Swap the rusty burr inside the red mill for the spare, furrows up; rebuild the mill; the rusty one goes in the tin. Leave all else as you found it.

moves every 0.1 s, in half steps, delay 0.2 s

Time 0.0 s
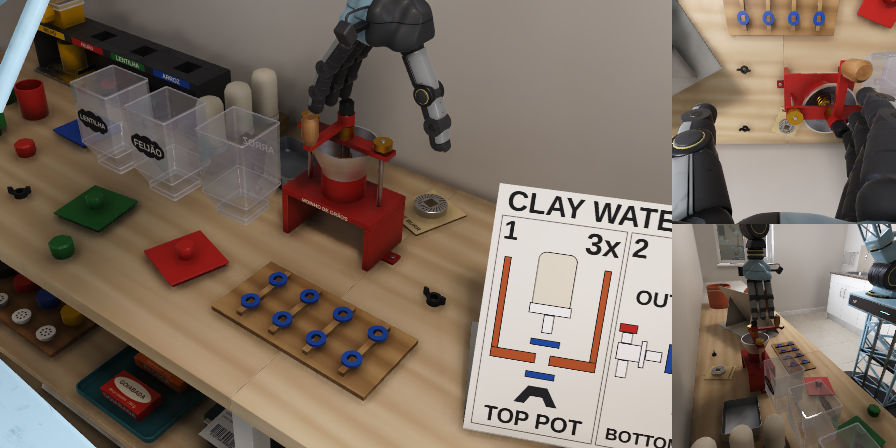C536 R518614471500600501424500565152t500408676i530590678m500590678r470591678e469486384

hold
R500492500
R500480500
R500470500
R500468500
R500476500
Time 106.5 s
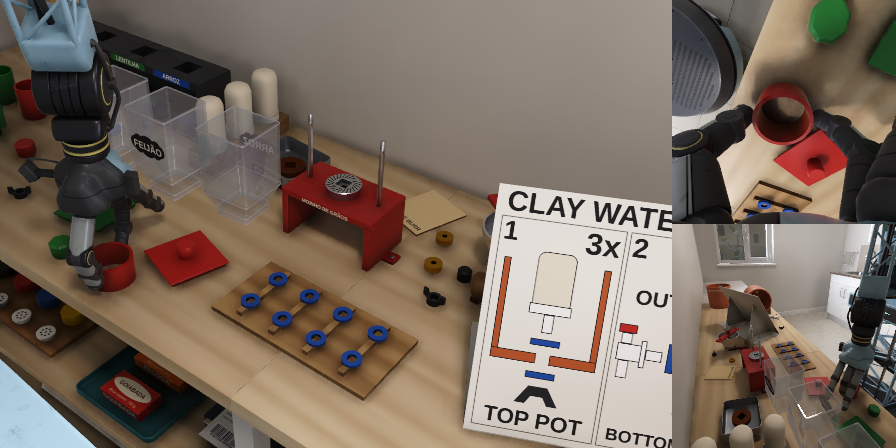C536 R419672464499600500518500598067t500452676i530625657m500543678r470624658e421496418

Ri500492506m500477495r500492507
R503496499t500516498i500492506m500476495r500492506
R503478499i500492506r500492506
R505454498500502500500i500492505r500492505
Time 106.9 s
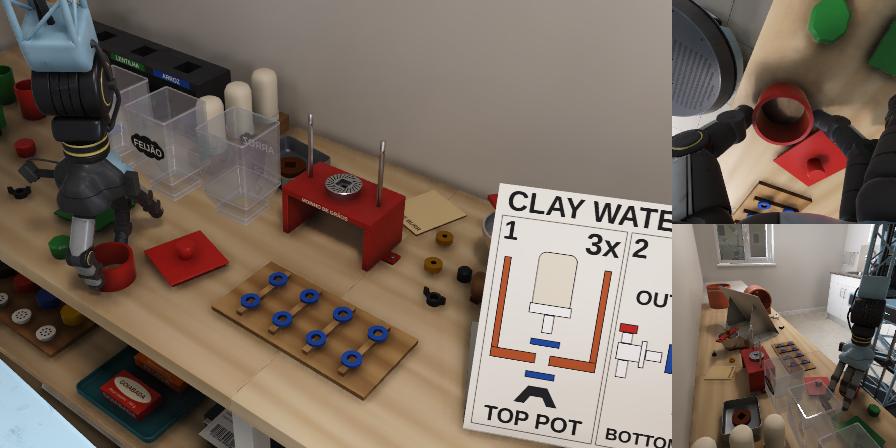C536 R420672464499600500518500598064t500454675i530615665m500541678r470615665e421496418

R516426494501508498500i500492505r500492505
R529408489501512498500i500492505r500493504
R550402481500518500500i500492505r500493504
R571404475500522500500
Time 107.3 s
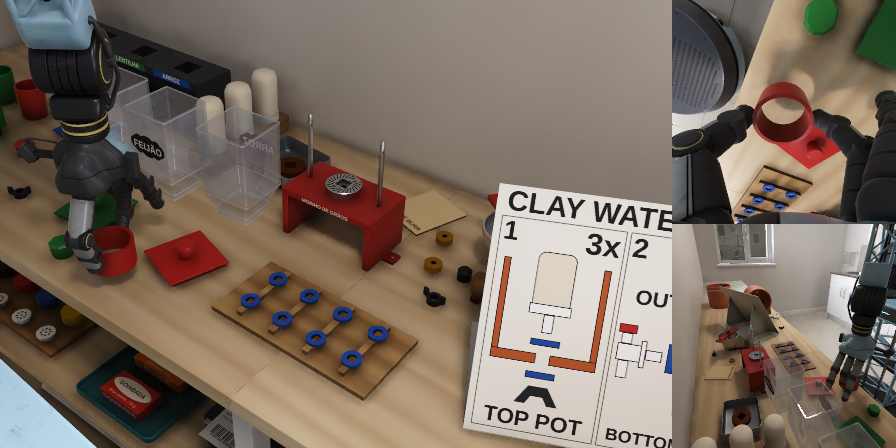C536 R423659463500600501522499597064t500454676i530606671m500542678r470606671e422488407

R588412470500524500500i500496502r500495503
R600418468500524500500
R609426473498526499500
R617436479498526499500i500498500
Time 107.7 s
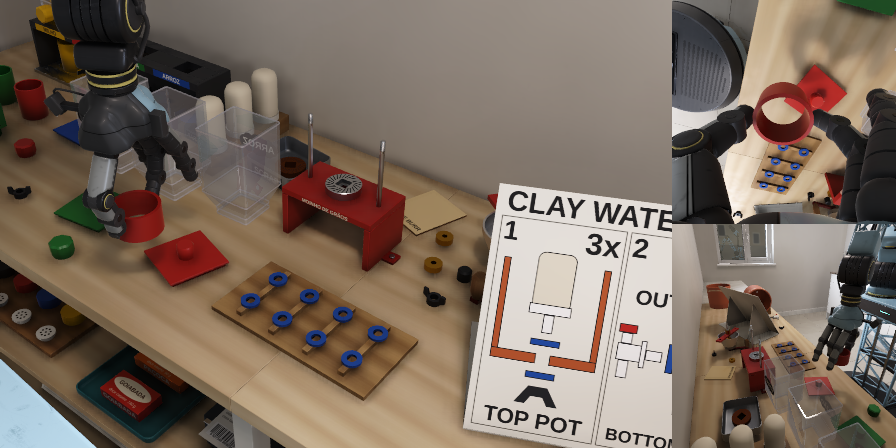C536 R437642458500600501536499593064t500454676i530600675m500542678r470600674e426479394

R620444491500524500500
R623452505500522500500i500497501
R621462524498518499500i500497501
R617470542499514497500
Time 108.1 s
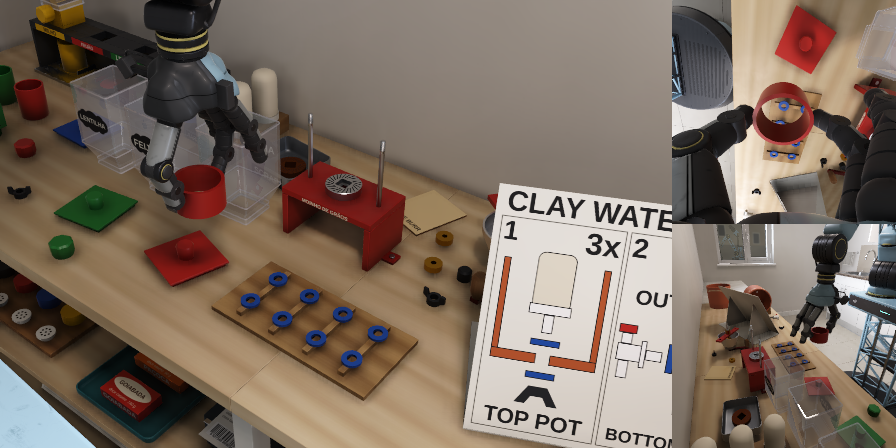C536 R464628455500600502553499584064t500454676i530597675m500542678r470599675e434474382

R610480563
R604486576e539538559
R597498590
R587510599
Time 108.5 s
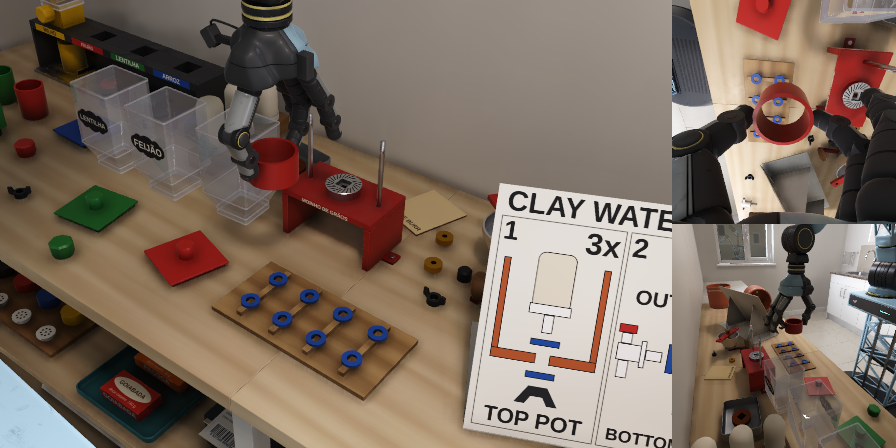C536 R487623467500600501559499581064t500454676i530594676m500542678r470599675e442480390

R577526596
R565540584
R543558561
R523568537
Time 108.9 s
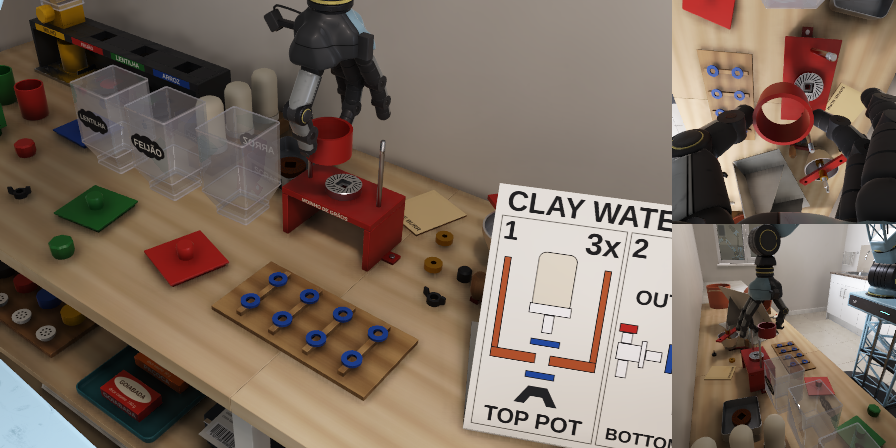C536 R504628486500600500559500581064t500454676i530594676m500542678r470599675e452493406

R509568515
R503556503
R498532499
hold
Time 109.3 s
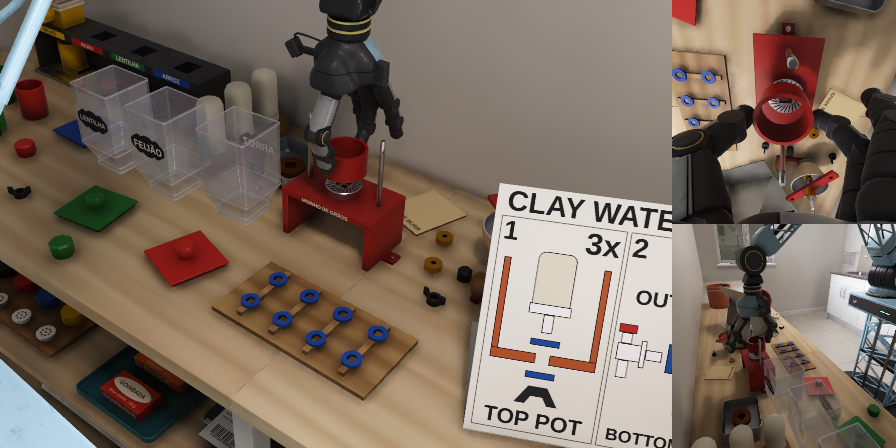C536 R507642491501600500559499581064t500454676i530594676m500542678r470599675e457501414

hold
hold
hold
R501502503
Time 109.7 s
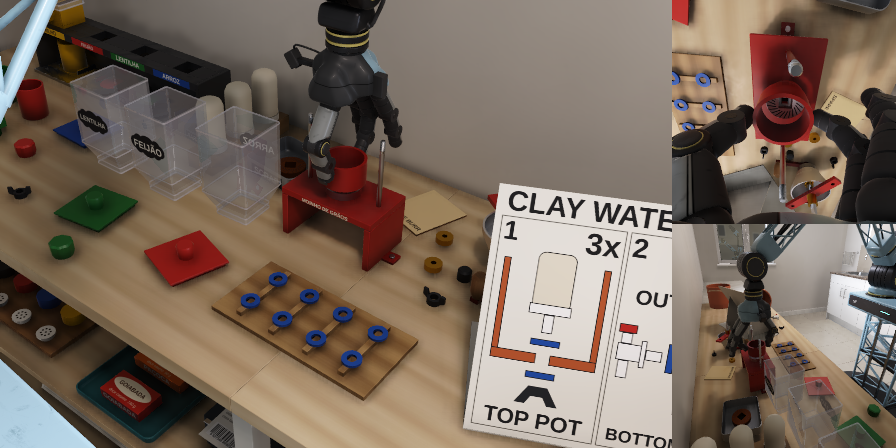C536 R507643491501600501559499581064t500454676i530594676m500542678r470599675e457501414

R500504504497500501500
R500508504496500500500
R500508504
R501506503
R499508502
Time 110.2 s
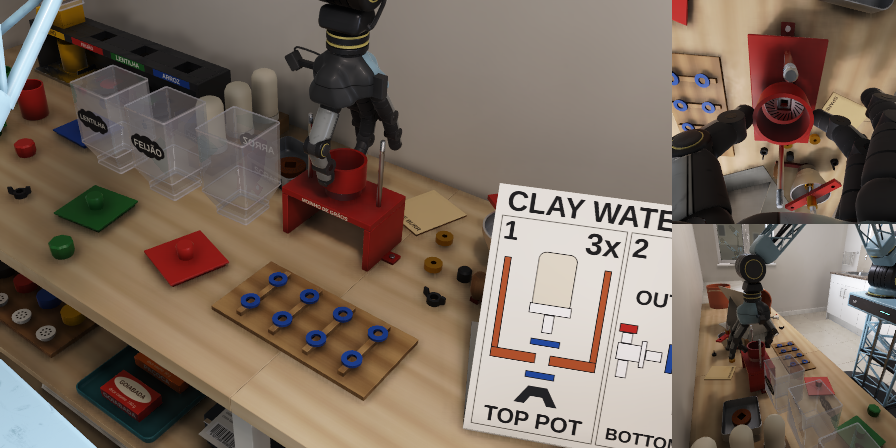C536 R507645492501600499559500581064t500454676i530594676m500542678r470599675e457503416

R500510500
R498510499
R500508500
R500508500
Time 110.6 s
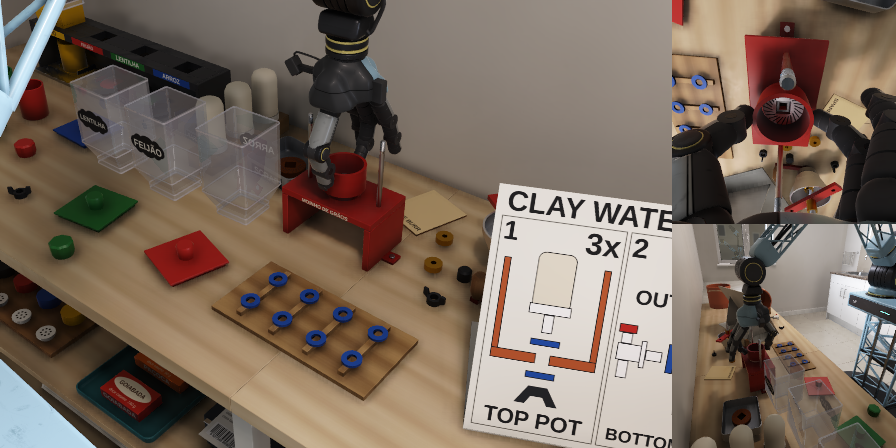C536 R507647492501600499559500581064t500454676i530594676m500542678r470599675e458505417

R500508500
R500508500
hold
R500498500
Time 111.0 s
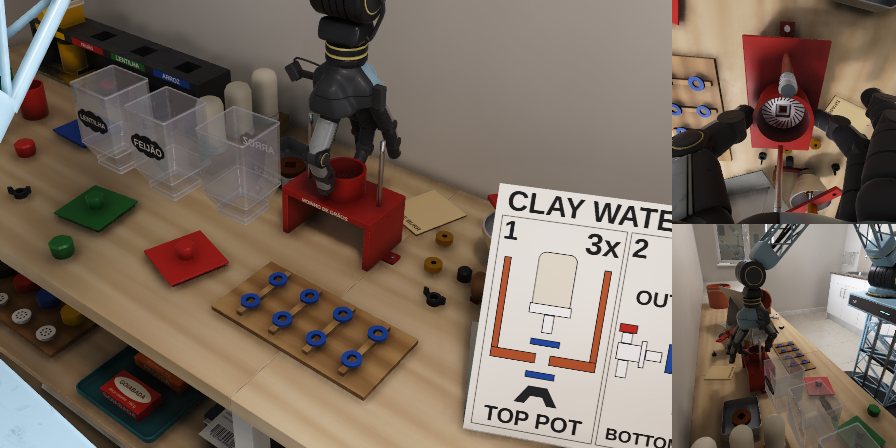C536 R507649492501600499558500581064t500454676i530594676m500542678r470599675e458506418

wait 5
Rt500514498m500478496
Rt500506499m500490498
Rt500499500m500500501
Rm500501500
R501498498t500499500
R501498498m500501500
R500496500t500498500m500501500
R500492500t500494500i500506498m500506500r500505497
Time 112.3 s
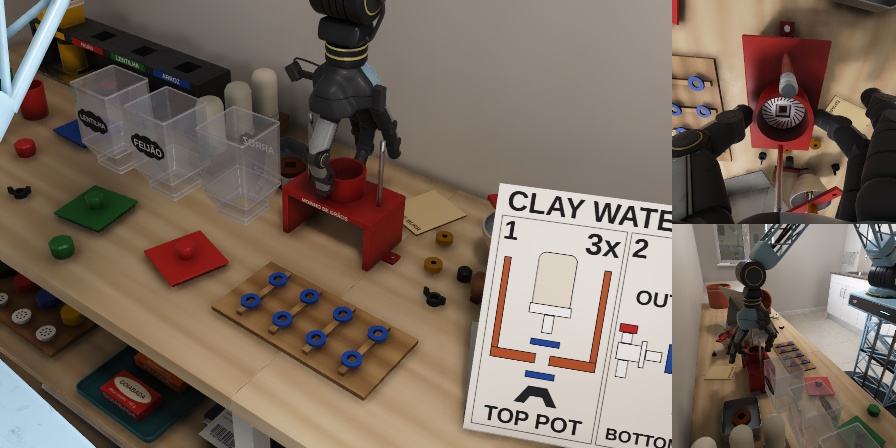C536 R507649492501600499558500581068t500452676i530594676m500544678r470599675e458505418

R500476500t500494500i500517491r500514491
R501460498t500496500i500520489r500515490
R509454489500502500500t500499500i500518489r500516489
R524460476500506500500t500501500i500515489r500514490
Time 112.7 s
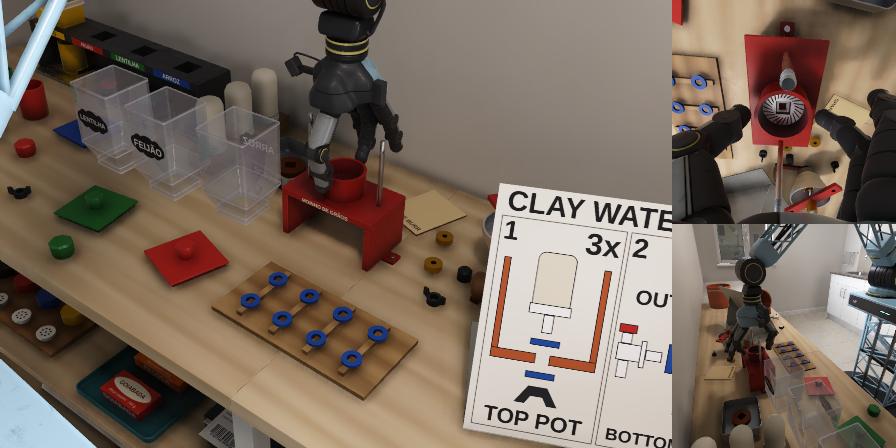C536 R507644492501600499559500581078t500447676i530608669m500549678r470609669e457503416

R551468455500516500500i500510492r500510492
R574472435503526499500r500506495
R591478425503532497500i500503497r500503497
R601482427503538497500
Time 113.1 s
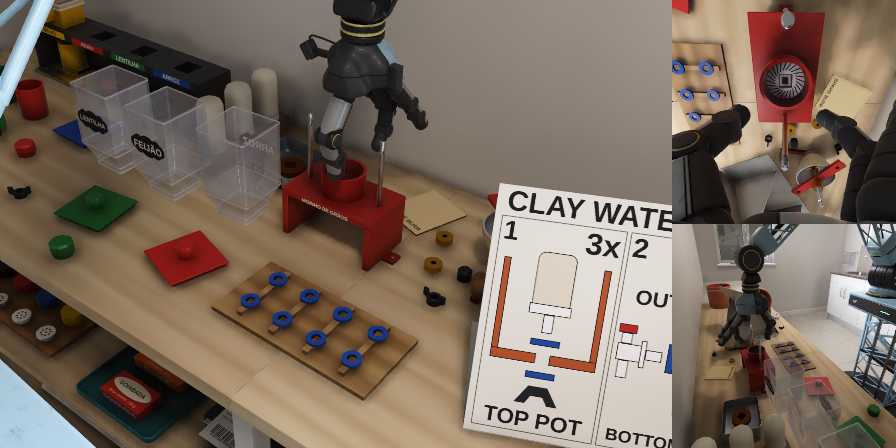C536 R516637484501600500567499575078t500448676i530623659m500550678r470623659e459499410

R611488440503540497500i500501499
R618490453503540497500i500504496
R622492468502538495500
R625496482502538495500i500504496
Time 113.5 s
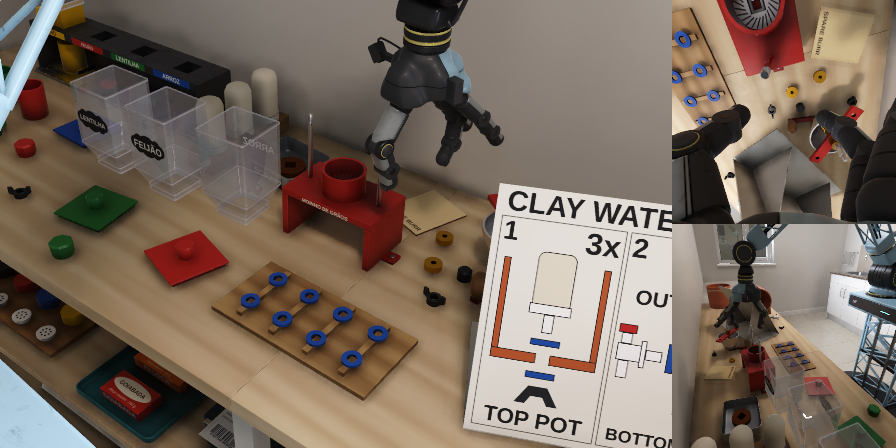C536 R539634471503600502584496553078t500448676i530622660m500550678r470624657e467498405

R621500495502536495500
R616504500502530495500
R588508505502520496500
R559512505i500504496
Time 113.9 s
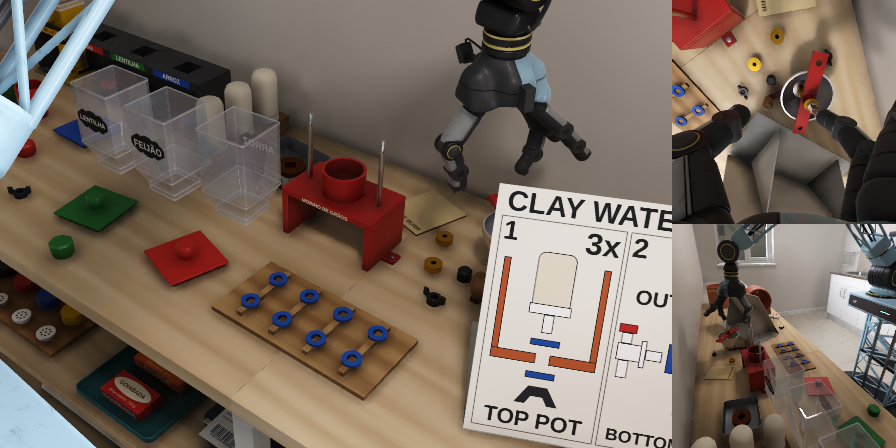C536 R561634469506600502594493533078t500448676i530622659m500550678r470624657e474505407

R527508503
R510502502
R499500502501500498500
hold
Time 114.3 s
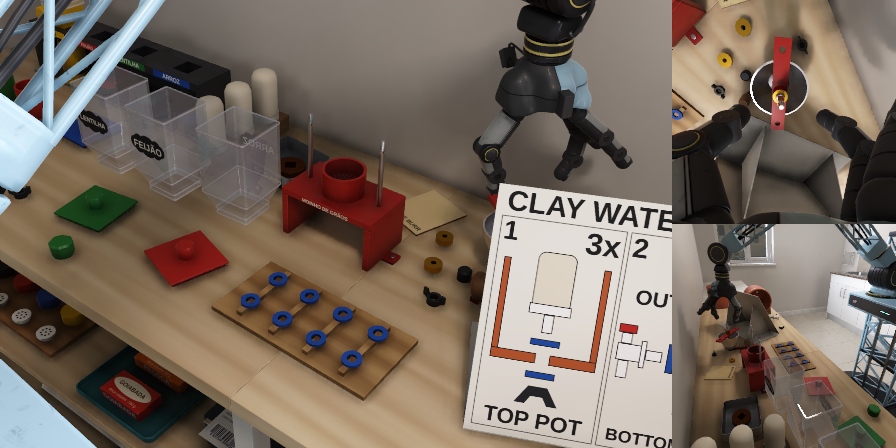C536 R572635469507600502596492527078t500448676i530622659m500550678r470624657e482513410

R500504500t500502500i500503497m500498500
R498518499t500505500m500495500
R497538501500502500500
R497548503t500505500i500503497m500495500
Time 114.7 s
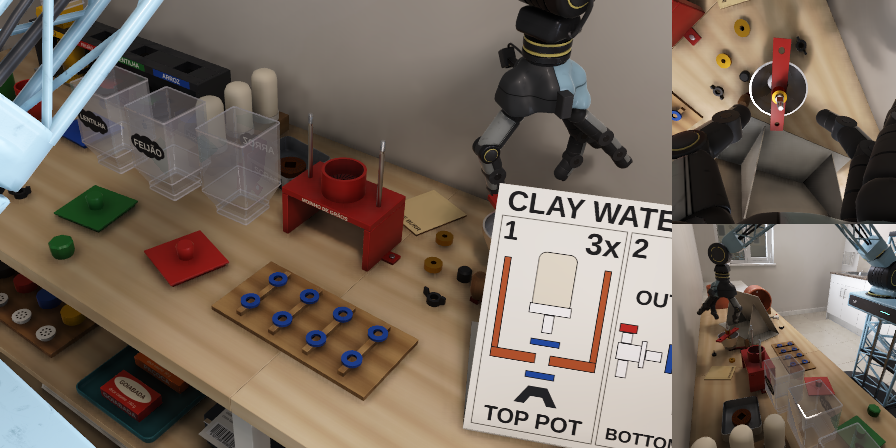C536 R572636469508600502596492527077t500448676i530622660m500549678r470624657e482513410

R497544501t500505500m500495500
R498526499t500505500m500495500
Rt500505500m500495500
Rt500505500m500495500
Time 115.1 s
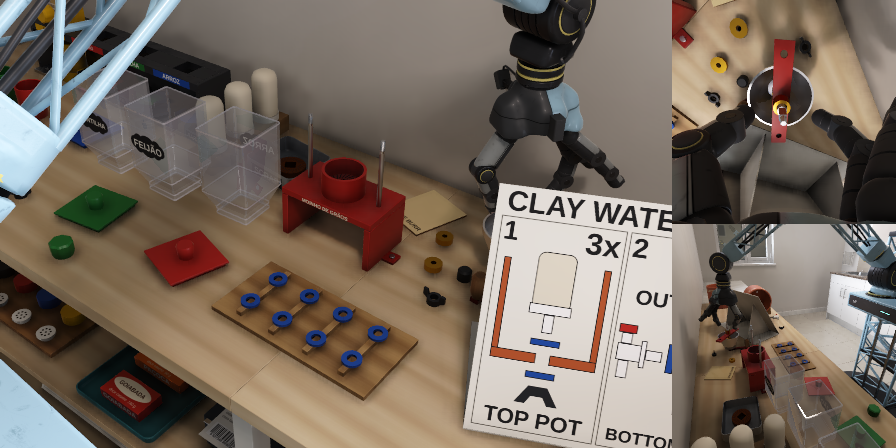C536 R571645470508600502596492526064t500455676i530621661m500542678r470624657e484517412

Rt500505500m500495500
Rt500505500m500494500
Rt500505500m500494500
Rt500505500m500494500
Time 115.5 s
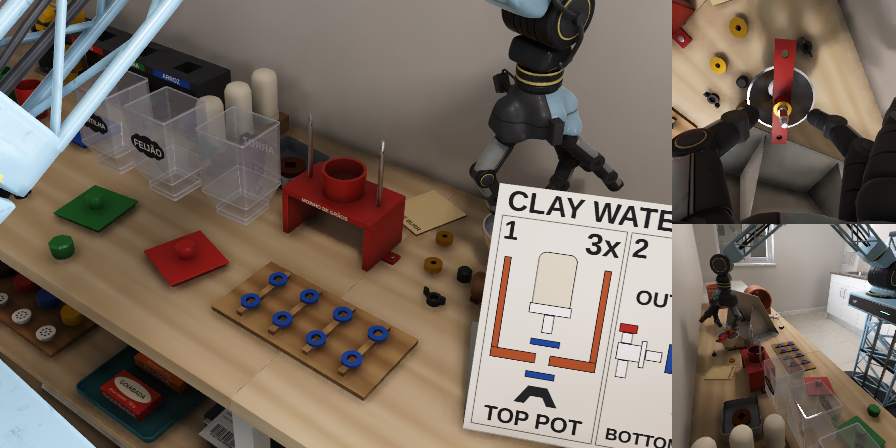C536 R571645470508600502596492526055t500459676i530621661m500538678r470624657e484517412

Rt500505500m500494500
Rt500505500m500494500
Rt500505500m500494500
Rt500505500m500494500
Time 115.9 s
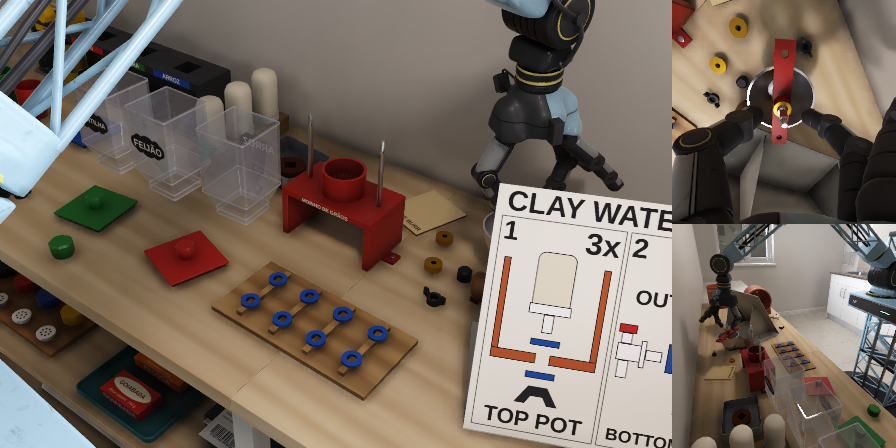C536 R571645470508600502596492526043t500464676i530621661m500531678r470624657e484517412

Rt500505500m500494500
Rt500505500m500494500
Rt500505500m500494500
Rt500505500m500494500
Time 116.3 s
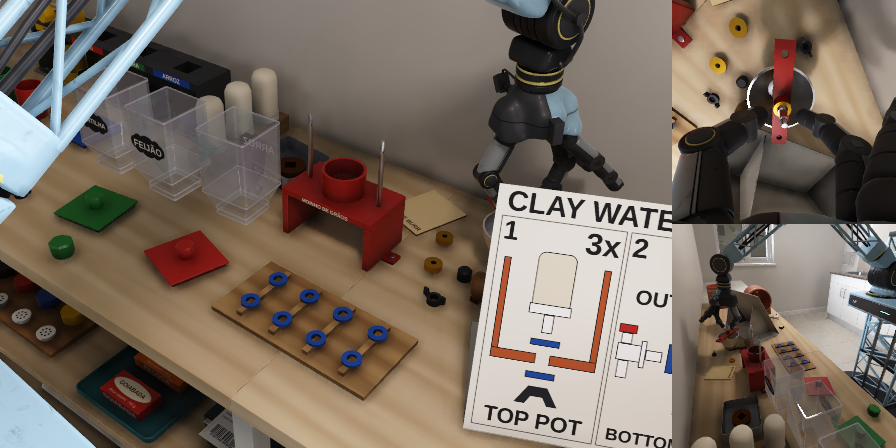C536 R571645470508600502596492526031t500470676i530621661m500524678r470624657e484517412

Rt500505500m500494500
Rt500505500m500494500
Rt500505500m500494500
Rt500505500m500494500
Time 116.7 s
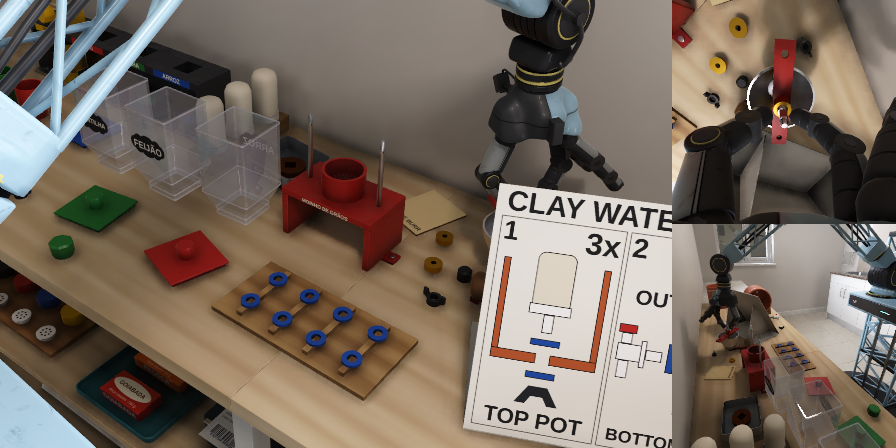C536 R571645470508600502596492526017t500476676i530621661m500516679r470624657e484517412

Rt500505500m500494500
Rt500505500m500499499
Rt500505500
Rt500501500m500497499
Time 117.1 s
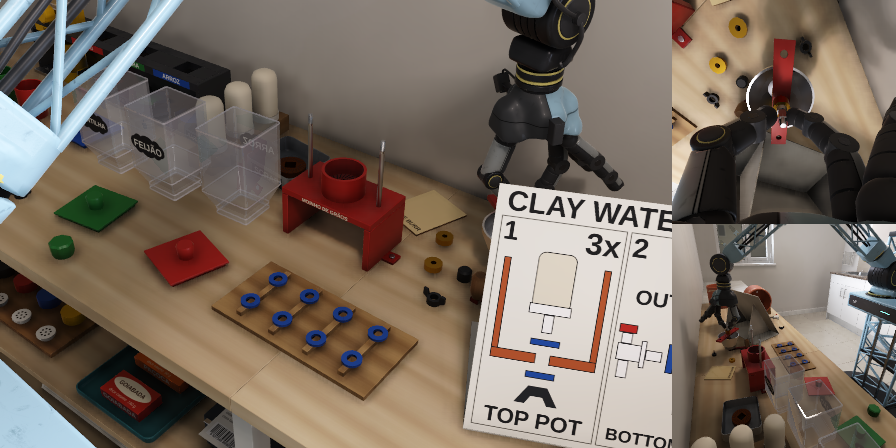C536 R571645470508600502596492526007t500481676i530621661m500511679r470624657e484517412

Rt500509496i500502498m500481492r500497503
Rt500518491i500499501m500466482r500493506
Rt500526486i500495504m500458473r500493506
Ri500493505m500460474r500492506
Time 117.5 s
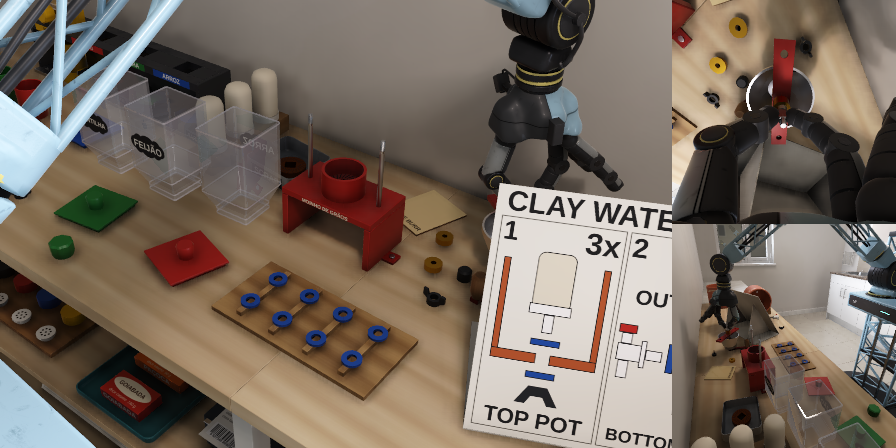C536 R571645470508600502596492526003t500483675i530620662m500510678r470622659e484517412

Ri500492506m500460474r500492506
Rt500525487i500492506r500492506
Ri500492505r500492505
Ri500495503r500492505
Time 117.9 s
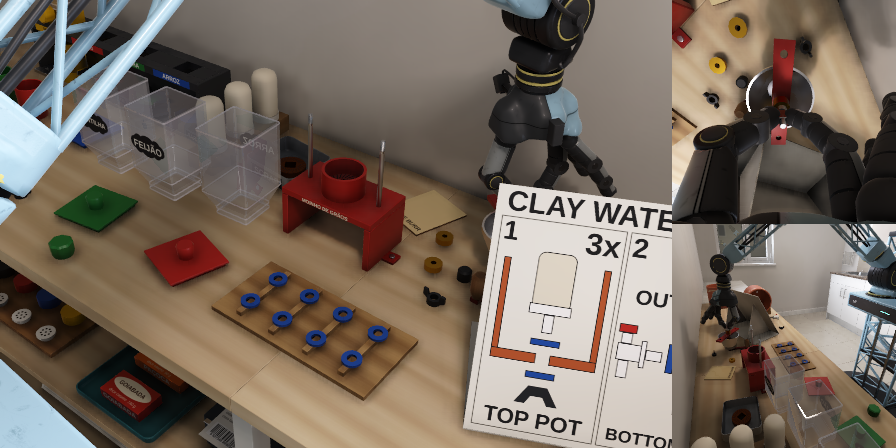C536 R571645470508600502596492526002t500484675i530612668m500510678r470613667e484517412

Ri500498501r500492505
Ri500496502r500492505
R500496500i500495503r500492504
hold
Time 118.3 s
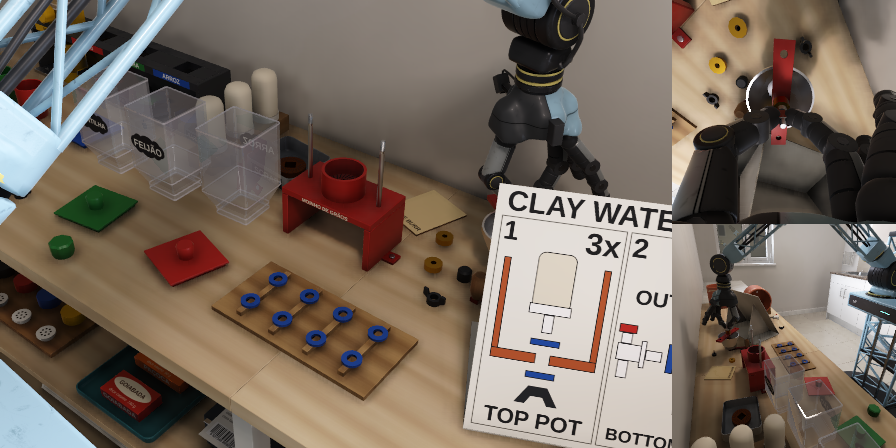C536 R571645470508600502596492526002t500484675i530606671m500510678r470603673e484517412

Ri500496502
R498496499r500496501
hold
R498494499i500498501
R500492500
R500484500
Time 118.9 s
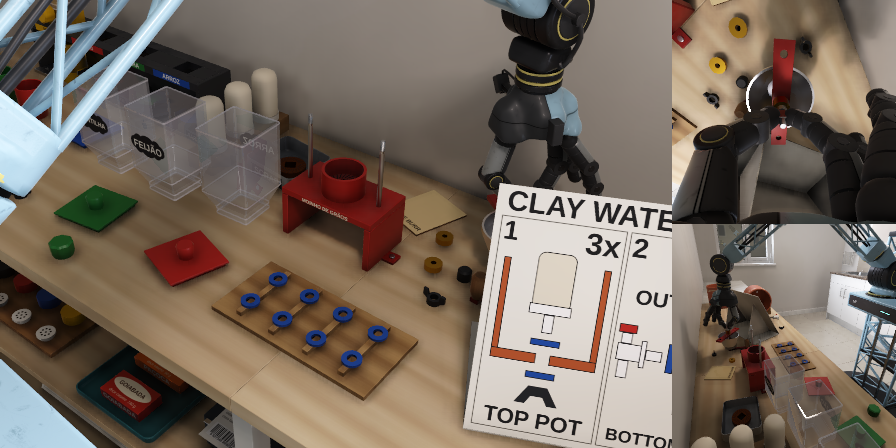C536 R571645470508600502596492526002t500484675i530600675m500510678r470594676e483517412

R500474500
R500462500
R497450501
R494440504
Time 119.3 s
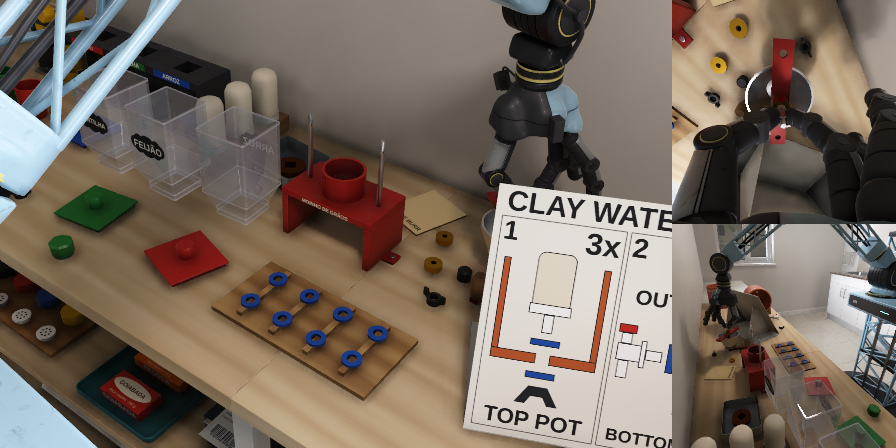C536 R571643470508600502596492526002t500484675i530598675m500510678r470594676e483516412

R490432508
R483426514
R475420522
R464414532
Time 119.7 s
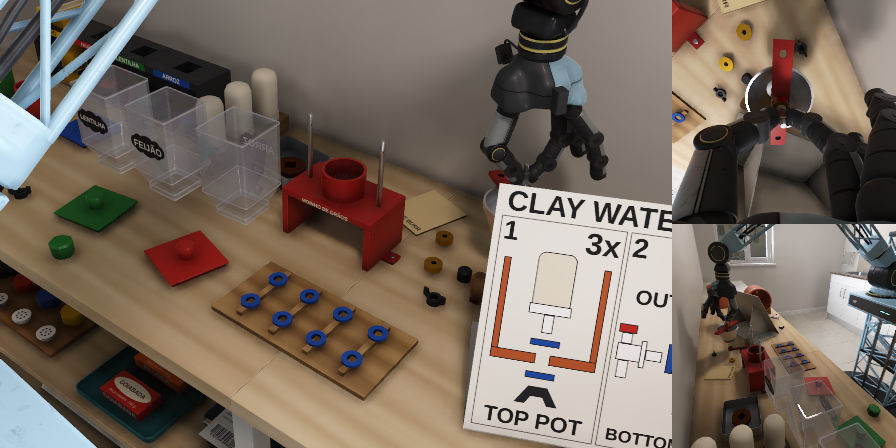C536 R570631471508600503596492526002t500484675i530598675m500510678r470594676e479510409

R453414540
R444420545
R435424547500498500500
R426430548499494502500
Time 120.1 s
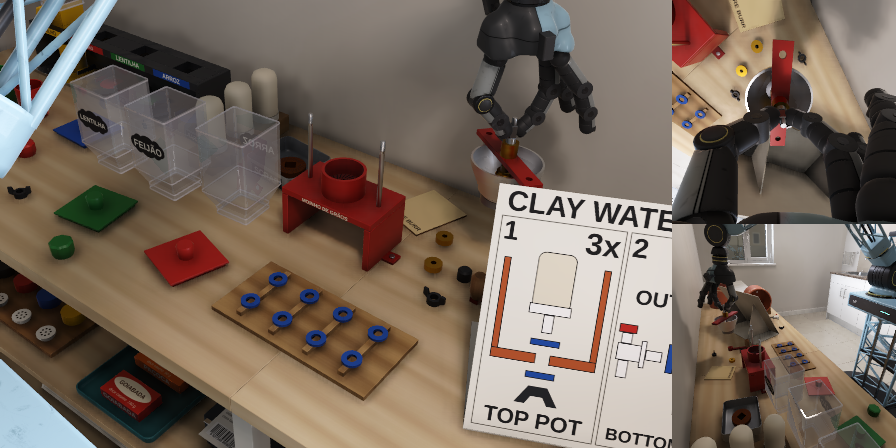C536 R562615478508600503596491526002t500484675i530598675m500510678r470594676e471504408

R420436545499488502500
R414446540500480500500
R406450532500472500500e446466489
R400456523500466500500
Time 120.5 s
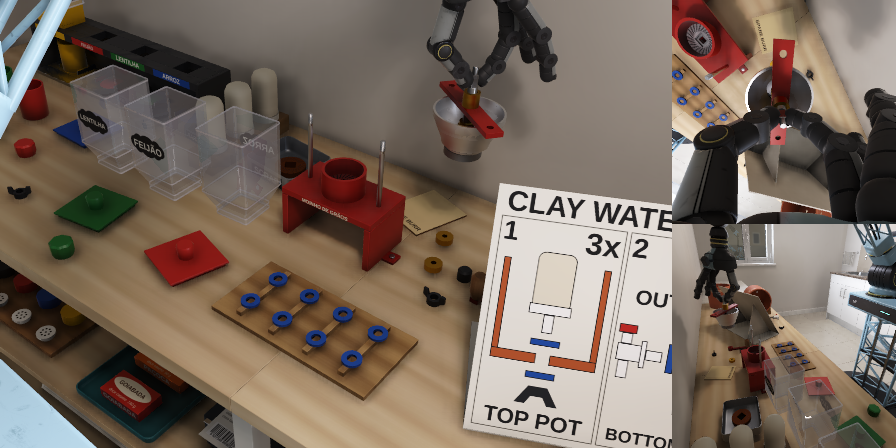C536 R547602488508600503595492531002t500484675i530598675m500510678r470594676e461497407

R397464515499464502500
R401474506499464502500
R405484501499464502500
R416496497499468502500
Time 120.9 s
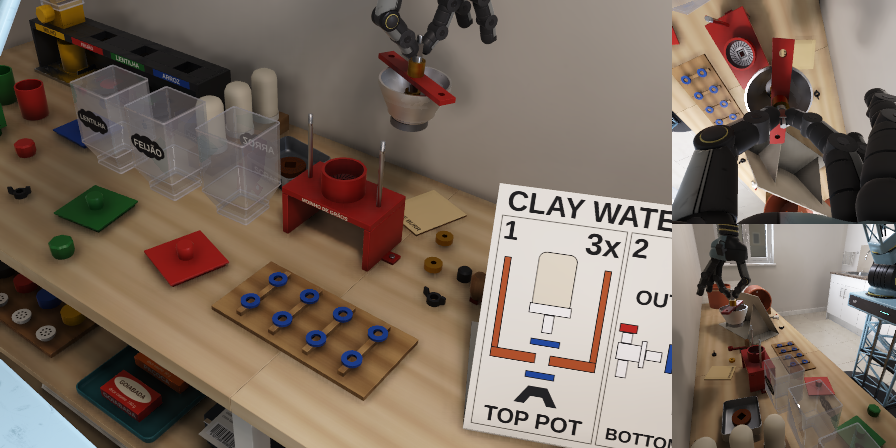C536 R526595492507600505584491553002t500484675i530598675m500510678r470594676e451490402

R430508495499472502500
R451520496500476500500
R469534495500478500500
R484542497499482502500
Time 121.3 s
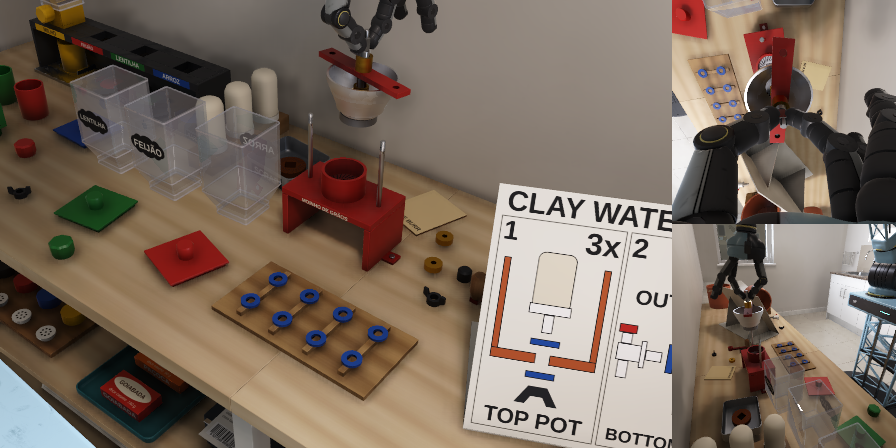C536 R511596492506600506572492569002t500484675i530598675m500510678r470594676e446485398

R495550498499484502500
R498548499500486500500
R499540497500490500500
R499524497
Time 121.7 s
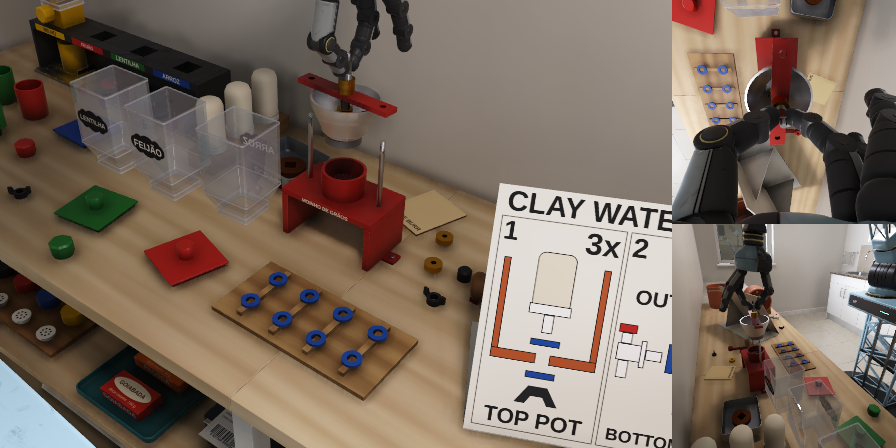C536 R507605491505600506562492578002t500484675i530598675m500510678r470594676e447486399

R501512498502498501500
R500504500
hold
hold
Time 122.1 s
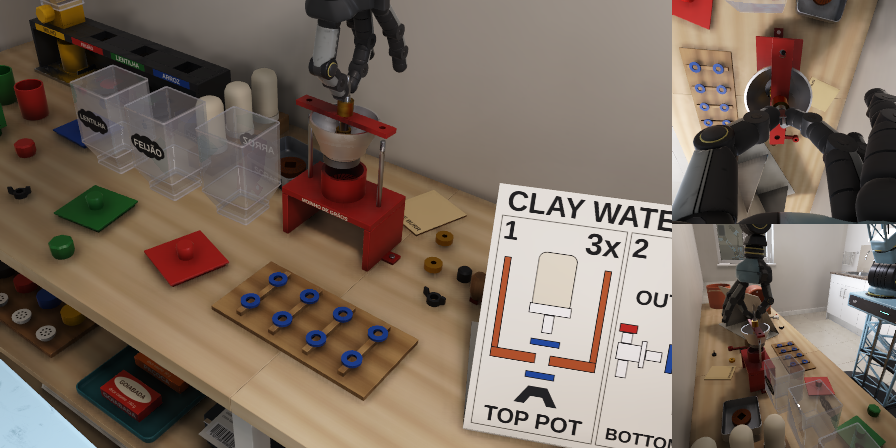C536 R507612491505600507558492581002t500484675i530598675m500510678r470594676e449488401

hold
hold
hold
hold
